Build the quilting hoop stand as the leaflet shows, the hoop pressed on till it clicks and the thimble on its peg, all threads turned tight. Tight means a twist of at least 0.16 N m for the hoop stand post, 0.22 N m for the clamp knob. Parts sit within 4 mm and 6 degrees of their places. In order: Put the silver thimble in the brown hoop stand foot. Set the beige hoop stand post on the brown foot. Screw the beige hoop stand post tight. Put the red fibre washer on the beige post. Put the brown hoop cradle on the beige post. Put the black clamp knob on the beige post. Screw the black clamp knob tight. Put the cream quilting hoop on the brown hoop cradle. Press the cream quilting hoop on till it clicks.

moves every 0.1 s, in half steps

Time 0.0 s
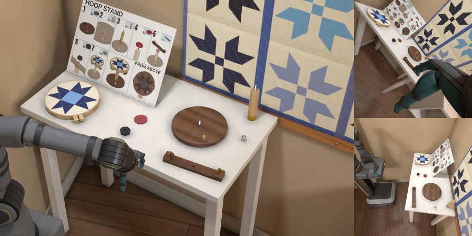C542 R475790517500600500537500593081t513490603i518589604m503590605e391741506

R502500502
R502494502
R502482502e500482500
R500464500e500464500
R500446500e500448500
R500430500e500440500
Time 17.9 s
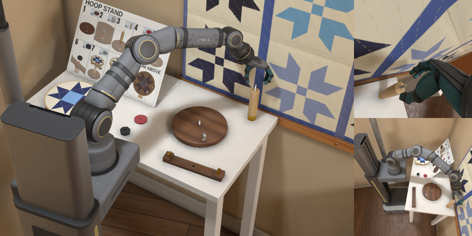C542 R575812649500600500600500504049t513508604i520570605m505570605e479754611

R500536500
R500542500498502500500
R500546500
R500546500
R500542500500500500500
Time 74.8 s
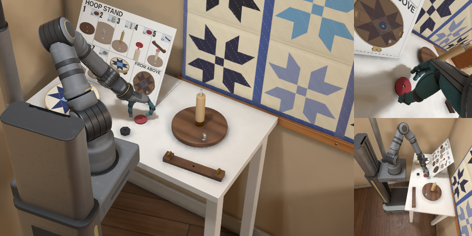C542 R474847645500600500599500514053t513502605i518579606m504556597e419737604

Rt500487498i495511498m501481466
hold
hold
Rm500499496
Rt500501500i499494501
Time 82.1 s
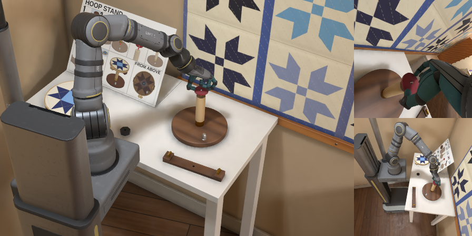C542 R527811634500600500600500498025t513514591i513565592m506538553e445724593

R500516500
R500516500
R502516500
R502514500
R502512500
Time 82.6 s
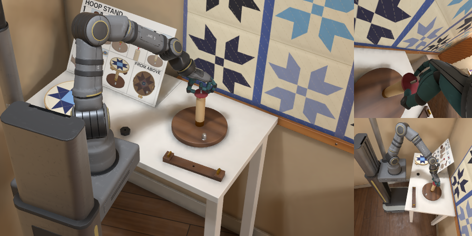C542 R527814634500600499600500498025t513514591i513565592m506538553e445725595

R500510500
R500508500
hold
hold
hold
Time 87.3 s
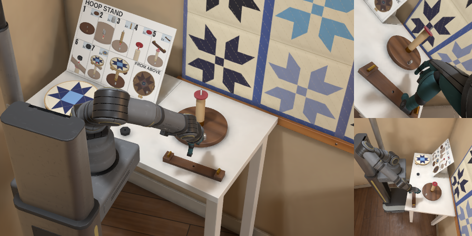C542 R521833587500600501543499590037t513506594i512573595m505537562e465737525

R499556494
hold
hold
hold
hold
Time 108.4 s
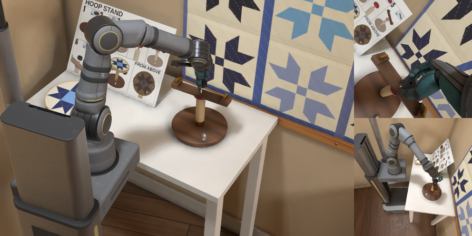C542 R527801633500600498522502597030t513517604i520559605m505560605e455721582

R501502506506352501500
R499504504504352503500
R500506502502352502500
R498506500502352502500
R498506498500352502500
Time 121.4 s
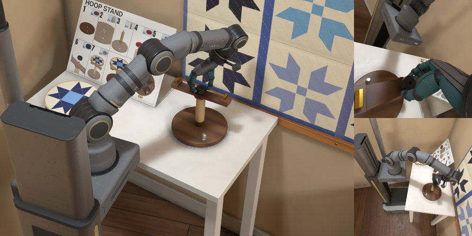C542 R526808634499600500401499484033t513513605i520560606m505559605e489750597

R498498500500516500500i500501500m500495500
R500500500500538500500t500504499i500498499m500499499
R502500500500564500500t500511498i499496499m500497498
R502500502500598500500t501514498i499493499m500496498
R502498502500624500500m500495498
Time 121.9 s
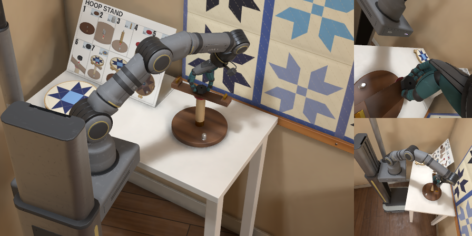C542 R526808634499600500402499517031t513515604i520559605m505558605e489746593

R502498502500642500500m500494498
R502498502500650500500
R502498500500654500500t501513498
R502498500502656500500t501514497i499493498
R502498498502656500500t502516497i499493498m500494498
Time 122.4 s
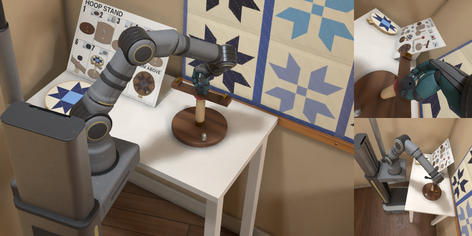C542 R526808635500600501458500591030t512515605i520558605m505557605e477731583

R502500498500656500500t502518496i499492498m500493498
R502500498500654500500
R503500496500650500500
R501500496500630498500
R501500496500608498500
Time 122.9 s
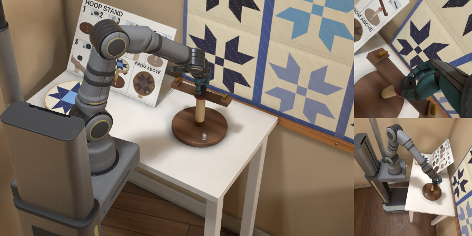C542 R527808634500600500549500587030t512516604i520559605m505558605e460721577

R500500498500588498500
R500500500500578498500t503515497i498490498m499491497
R500500500500572498500
R500500502500572500500
R500500502500572500500
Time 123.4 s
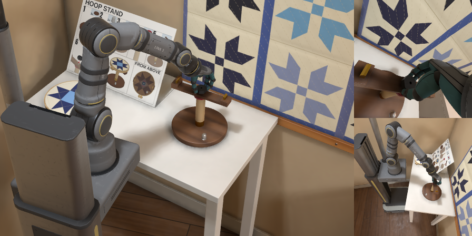C542 R527808634500600501585500552030t513517604i520560606m504559605e453720577

R500500500498572500500e473506540
R500500500496586497500
R502498498496608497500
R502498498494630497500
R500498498494646497500
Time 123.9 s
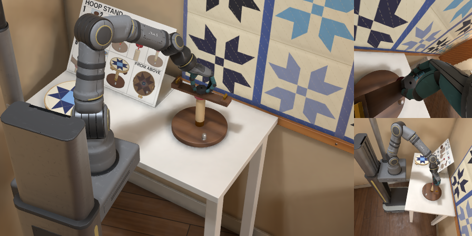C542 R527808634499600501600501492030t514517604i520559606m504558605e448722587

R500498500494652497500
R498498500496654497500
R496500501498654500500
R496500501498654500500
R496500501498654502500
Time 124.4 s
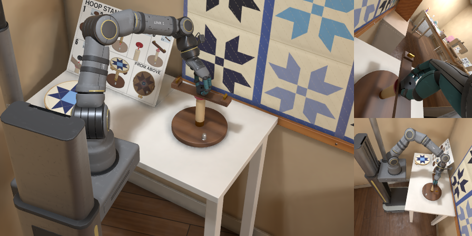C542 R527808633501600500547500412030t514516605i520558606m504557605e450736609

R496500501498654502500
R496500501500654502500
R497500504500654502500
R498500502499630504500
R500500502499586504500t500516497
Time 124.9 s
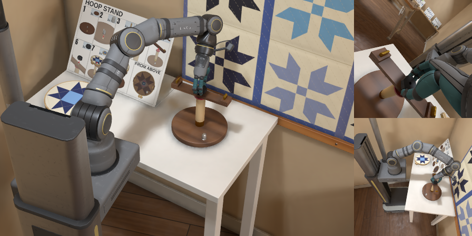C542 R526808633500600500462500407030t514516605i520559606m504557605e468752617

hold
R500500502500518502500
hold
hold
hold
hold
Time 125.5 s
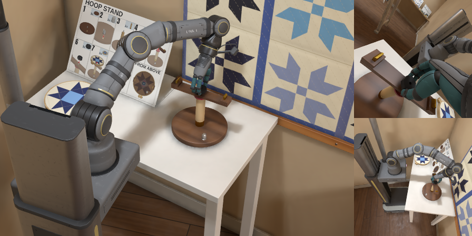C542 R526808634499600499444499417030t514516605i520559606m504557605e473755616

R500500500500498500500t500508499i500495499m500496499
R500498500500496498500t500501500i500499500m500499500
R500498500500490498500t500499500i500501500m500501500
R500498500500482498500t500499500i499502500m500502500
R500498500500460498500t500498500i499502500m500502500
R500498500500432498500t500497500i500503500m500503500
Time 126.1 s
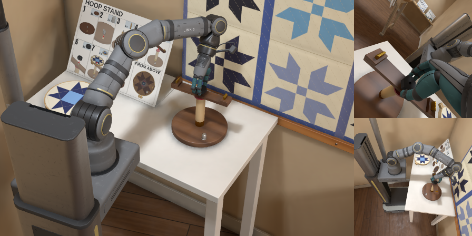C542 R526808634500600500454500411035t514513605i519561606m504560605e471754617

R500496500500400498500t499494500i500508500m500508500
R502494498500374500500t499496500i500506500
R502494498500358500500t499500500m501505500
R502494498500348500500
R502496500498346500500
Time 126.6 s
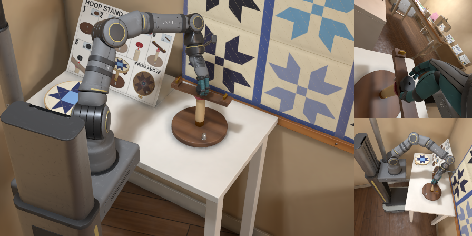C542 R527807633500600501532501405045t513510605i519568606m505567605e455742615

R502496500498344498500
R502498502498344498500
R500500502500344500500
R500502502500344500500
R497502504500346500500
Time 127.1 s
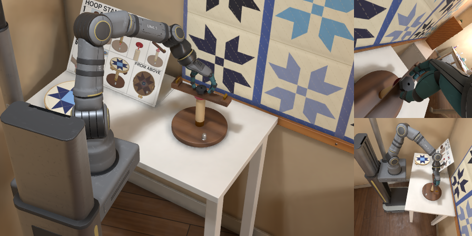C542 R527807633499600500597501474044t513511605i519568606m505567605e446726596

R497502504500362500500
R497500504502380500500
R500500502502394498500
R502498502502406498500
R504496501502414498500
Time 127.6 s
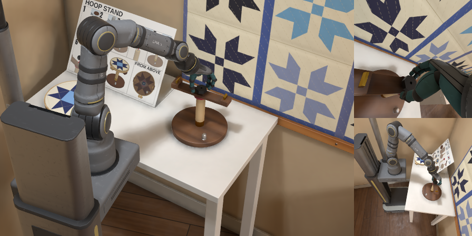C542 R526808634498600499588502548044t513511605i519568606m505567605e451720580

R504494499502418498500e532498467
R504494501502420498500
R504494503502404498500e548506477
R503496505502386498500
R503496507504366501500
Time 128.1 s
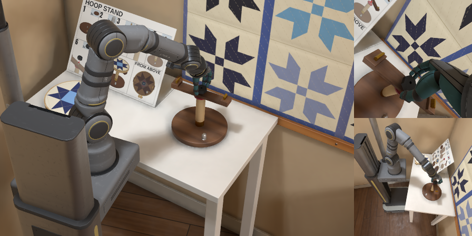C542 R526808634499600497547503588044t513511605i519568606m505567605e458721575

R503496507506354501500
R501496504506348501500
R500498502504346501500
R498500500502344502500
R498502498500344502500
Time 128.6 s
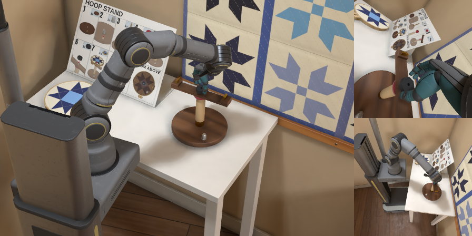C542 R526807635501600500454501589044t513511605i519568606m505567605e476728578

R499504496500344502500
R499504496500346502500
R499504496500346502500
R499504496498348500500
R501504496498378500500
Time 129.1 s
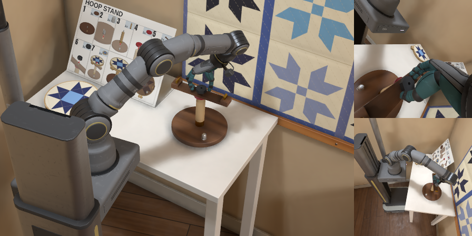C542 R526808634500600501400500510044t513511605i519568606m505567605e490744588

R500502498496422499500
hold
hold
hold
R500500500500498500500
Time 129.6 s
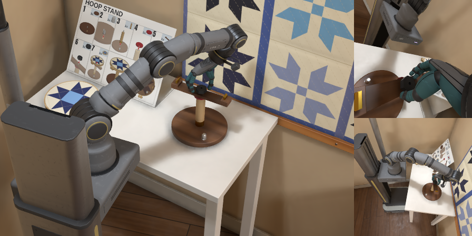C542 R526808634500600500401500485044t513511605i519568606m505567605e491749593

hold
hold
Rt500502500i501498500m500499500
R500500500t500506500i501495500m500495500
R500500500500502500500i500495500
Rt499505500i500494500m500495500
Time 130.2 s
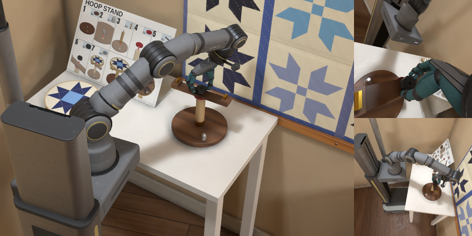C542 R526808634500600500401500485037t513514605i520564606m505564605e491749593

R500500500t499500500i500493500m500495500
R500500500500504500500i500493500m500495500
R500500500500508500500i500498500m500495500
R502500500500516500500i500499499m500495500
R502500500500538500500t500506499i499494499m500498499
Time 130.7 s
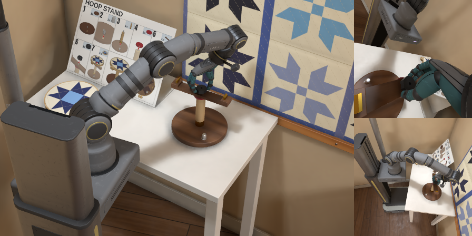C542 R526808634500600500401500489033t512513605i521560606m506558606e492749592

R502500502500564500500t501512498i499491498m500496498
R502500502500598500500t502518496i498488497m499493497
R502500502500624500500m499492497
R504500503500642500500
R504500503500650500500
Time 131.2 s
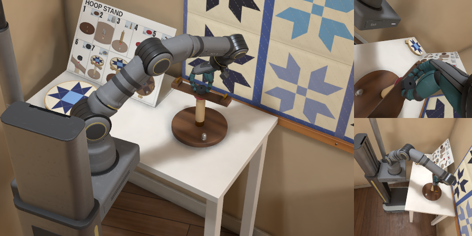C542 R526808634501600499411501545030t513516604i520558606m505558605e488740584

R504498503502654500500
R504498501502654500500
R504500499502656500500
R504500499500656500500
R505500497500656500500
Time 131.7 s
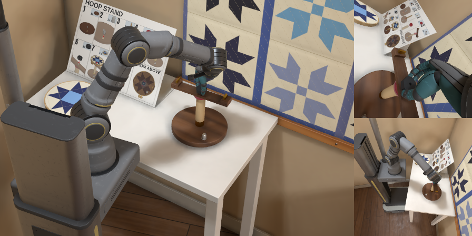C542 R526808635500600499488501599030t513515604i520557606m505557605e471726576

R505500497500650500500
R503500494500630500500
R503500496500608498500
R503500496502588498500e452490510
R500500498500578498500
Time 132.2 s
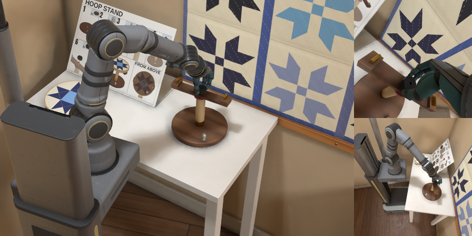C542 R527808634499600499565501576030t513516604i520559606m505558605e457721575

R500500498500574498500
R500500498500574500500
R500500498500574498500
R500500498498576498500
R500500498496592497500
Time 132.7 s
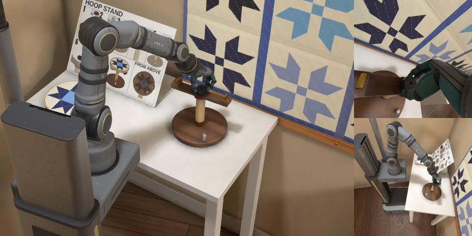C542 R527808634498600502593501537029t512517604i520559606m505559605e452720579

R503500496496614497500
R503500496496634497500
R501498496496646497500t501514497i498487497m500491497
R498498498494652497500
R498500498496654499500
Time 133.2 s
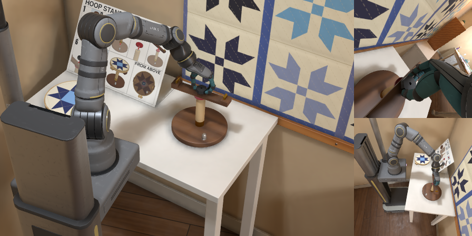C542 R527808633499600502591501459030t513515604i520558606m505558605e450726595

R496500499496654499500t500517497i499489498m500493498
R496500499498654502500
R494500501498654502500
R493502503500654502500
R495502503500652502500
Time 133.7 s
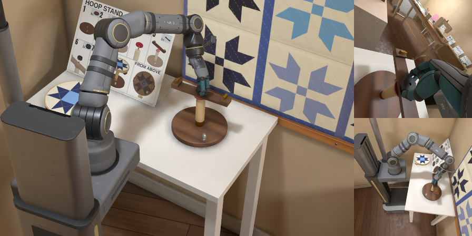C542 R527808633501600501514501401029t511515605i521557606m505558605e459742613

R495502503500650502500
R495500503500620502500
R498500502499578504500
hold
R498500502500514502500
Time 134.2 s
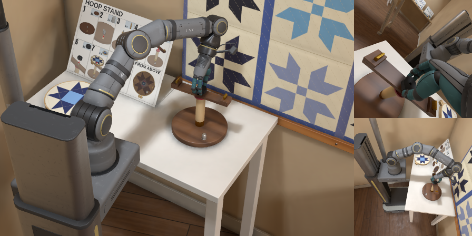C542 R526808633500600500446500416029t511516605i521557606m505558605e473753615

Rt503517496i498489496
hold
hold
R500500502t502515497i498491498m500493498
R500500502502496500500t501507499i499496499m500497499
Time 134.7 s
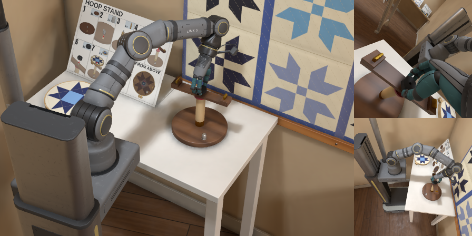C542 R526808633500600500444500417029t512516604i521557606m505558605e473753615

R500500502502492500500t499500500i500500501m500501500
R500500502500482500500t500499500i500501500
R500500502500460500500t499498500i500501500m500502500
R500498500500432500500t499498500i500501499m500502500
R502496500500400500500t499496500i500503500m500504500
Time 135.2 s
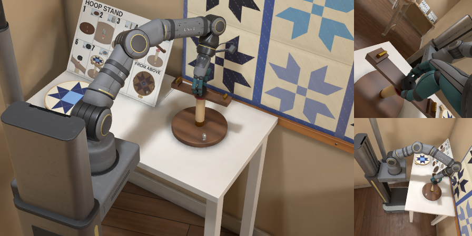C542 R526808634500600500458500409035t512513605i522560606m505561605e470751615

R502494500500374500500t500494500i499510499m500507500
R502494500500358500500t501497500i499508499
R502494498500348500500t501500500
R502496498500344498500i499500500
R502498500498344498500
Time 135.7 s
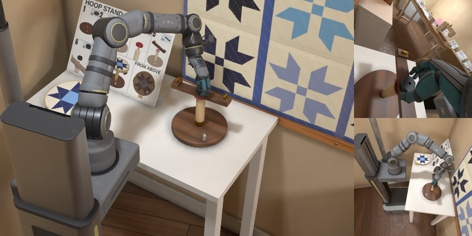C542 R527808634499600501540501409045t513510605i521568605m505567605e455737610

R500500502498344498500t500501500
R500500502498344500500
R500500502500344500500
R497500504500346500500
R497500504502362500500
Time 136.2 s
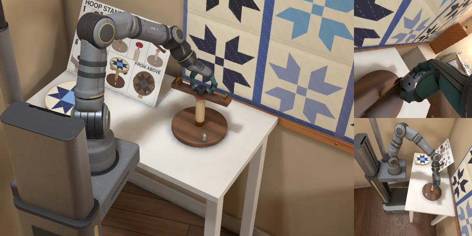C542 R527808634499600500597501474044t513511605i520567605m505567605e450723590

R498500502502380500500
R500500502502396498500
R502498500502406498500e525492447
R504496501502414498500
R506496499500418498500
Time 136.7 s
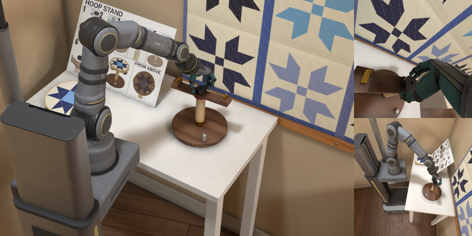C542 R526808634498600499586502552044t513511605i520567605m505567605e453720578

R506494501502420498500e535502473
R504496503502408498500
R504496503504392499500e562512478
R501494504504372501500
R501496506506358501500
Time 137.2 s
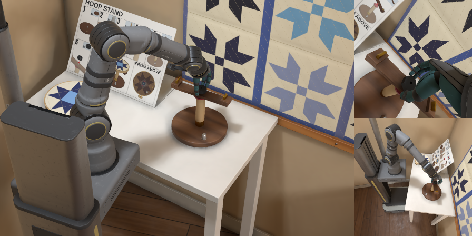C542 R526808634500600497541502591044t513511605i520567605m505567605e462721574

R501496504504350501500
R500498502504346501500
R500500500502344502500
R498502498502344502500
R499502496500344502500
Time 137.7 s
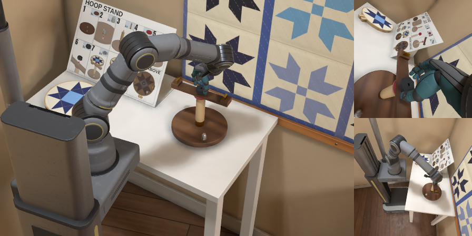C542 R526807635501600500448501585044t513510605i520567605m505567605e481731576

R499504496500346502500
R499504496498346500500
R501506496498346500500
R501506496498370500500
R501504496496412501500
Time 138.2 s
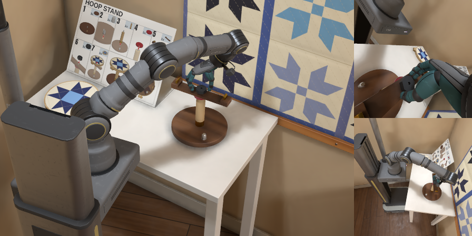C542 R526808634501600502400501504044t513511605i520567605m505567605e493747587

hold
hold
R500500500498494500500
hold
hold
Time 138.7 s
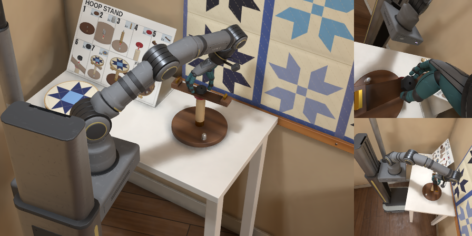C542 R526808634500600500401500484044t513511605i520567605m505567605e494750590

Rt500505500i500495500m500495500
hold
Rt500505500i500495500m500495500
R500498500t500505500i500495500m500495500
R500498500500502500500t500499500i500495500m500495500
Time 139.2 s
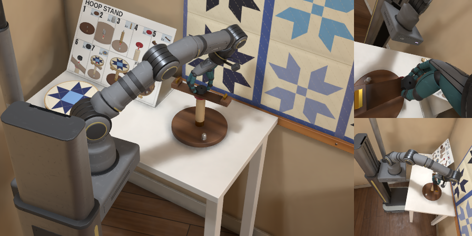C542 R526808634500600500401500484033t513515605i520561605m505561605e494750590

R500498500500504500500t500499500i500495500m500495500
R500498500500508500500t500502500i500499500m500499500
R500500500500516500500t501510499i500497499m500498499
R502500500500538500500t501516497i499495499m500495498
R500500500500564500500t501519496i499492498m500492497
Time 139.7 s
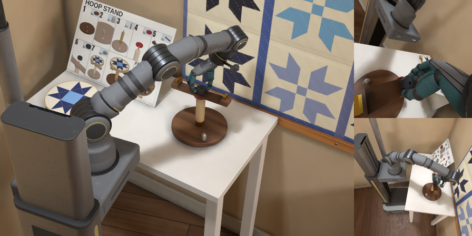C542 R526808634500600500400500495031t512516605i520560605m506560605e493749589

R500498500500598500500t502517496
R500498502500624500500t502518496i499490498m499490497
R502498502500642500500t503518496i499491498
R502498502500650500500m499491497
R502498500502654500500
